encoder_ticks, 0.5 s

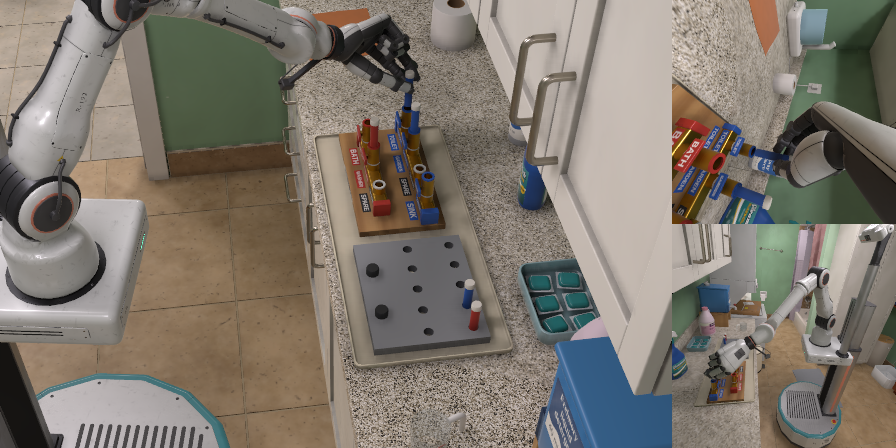R joints -44 29 101 46 -18 -98, 674 471 173, 80 -15 -58, 18 98 -1, 8, tips 21 52 176, 34 82 178, 9 81 178, -15 61 79, -31 60 72. Torso joints 580. Camera 586 -1113 1352, -2 71 -71, 100 3 0
1553,2378,3197,2570,1844,936,8,21,52,176,34,82,178,9,81,178,-15,61,79,-31,60,72,580

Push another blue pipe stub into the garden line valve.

1555,2378,3200,2551,1846,953,0,24,77,167,31,69,173,8,70,172,-15,62,79,-31,59,72,580
